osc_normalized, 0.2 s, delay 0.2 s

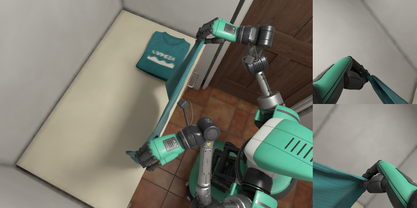R 532 -206 1471, 61 8 -79, 78 10 62, 0, tips 14 41 125, 21 53 126, 6 52 126, -12 47 121, -28 49 110. L 533 276 1468, 42 50 -76, -49 -58 -65, 0, tips 17 -47 122, 23 -55 127, 3 -46 125, -13 -47 122, -28 -49 109. Base. Camera 459 349 2187, 14 -33 -93, -90 -44 2

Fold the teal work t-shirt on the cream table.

[0.000, 0.000, 0.000, 0.000, 0.000, 0.000, 1.00, 0.000, 0.000, 0.000, 0.000, 0.000, 0.000, 0.000, 0.000, 0.000, 0.000, 0.000, 0.000, 0.000, 0.000, 0.000, 0.000, 0.000, 0.000, 0.000, 0.000, 0.000, 1.00, 0.000, 0.000, 0.000, 0.000, 0.000, 0.000, 0.000, 0.000, 0.000, 0.000, 0.000, 0.000, 0.000, 0.000, 0.000, 0.002, 0.000, 0.000]
